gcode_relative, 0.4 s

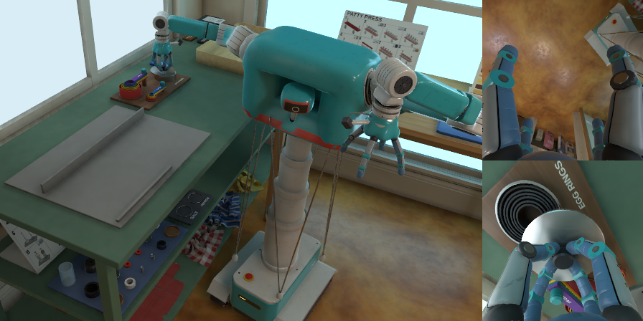R -72 -746 91, 0 -1 -100, 94 35 0, 17, tips 0 -14 123, 15 0 122, 0 16 122, -15 0 122. L 422 370 367, 1 0 -100, 1 -100 0, 126, tips 0 73 123, 73 0 123, 0 -73 123, -73 0 123. Base. Camera 1371 576 987, -70 -42 -58, -56 83 7

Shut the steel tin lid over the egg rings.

T1 G91 G1 X-41.6 Y-25.8 Z-14.4 A0.0 B0.2 C0.0 S1.8
